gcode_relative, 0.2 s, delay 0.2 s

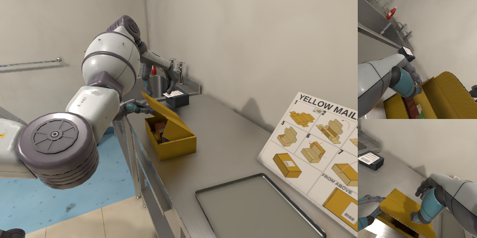R 823 6 254, 0 -1 -100, 100 1 0, 53, tips 21 21 153, 30 95 154, 6 95 154. L 814 116 123, 86 -49 -13, -48 -87 5, 4, tips 22 -44 153, 30 -65 154, 6 -71 154. Base. Camera 579 -737 523, 36 81 -46, 91 -41 -2

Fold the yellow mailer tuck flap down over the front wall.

T1 G91 G1 X-10.1 Y-0.6 Z-20.1 A0.0 B-4.3 C0.0 S53.2
T2 G91 G1 X0.0 Y0.0 Z0.0 A0.0 B0.0 C0.0 S0.1
